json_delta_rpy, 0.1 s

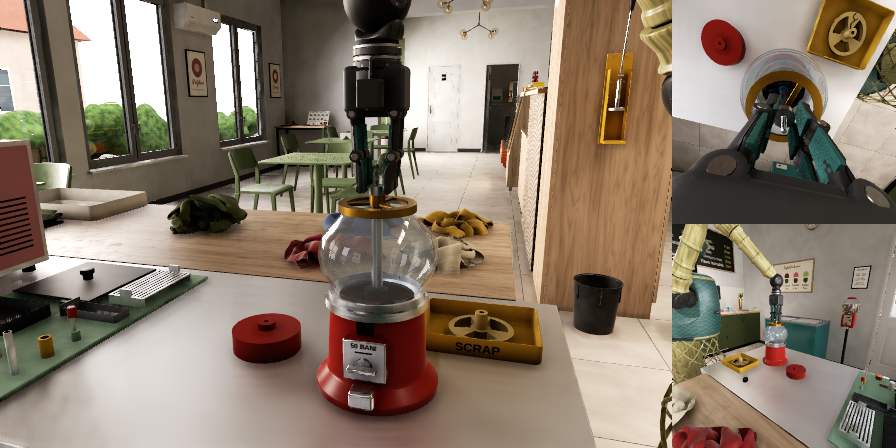R 711 -136 314, 0 0 -100, -87 50 0, 23. Base. Camera 903 513 415, -19 -95 -24, -98 20 -2

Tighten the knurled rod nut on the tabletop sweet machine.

{"arm": {"rotation": {"roll": 0.2, "pitch": 0.0, "yaw": 5.0}, "grip": 0.11}}
